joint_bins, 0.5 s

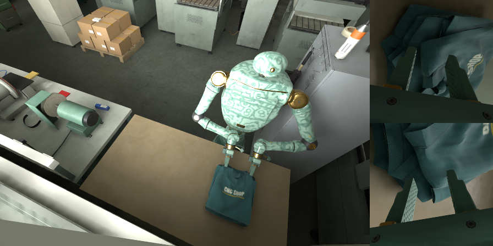R joints 32 18 -83 104 15 -94 17, 391 -12 93, 70 9 -71, 70 10 71, 41. L joints 30 43 -81 117 13 -88 23, 384 170 91, 71 2 -71, 71 -1 71, 40. Torso joints 453. Base. Camera 969 -126 1283, -55 -20 -81, -38 93 2

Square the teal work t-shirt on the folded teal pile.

132 127 125 122 129 133 129 94 130 126 128 121 127 133 126 100 128 128 128 128
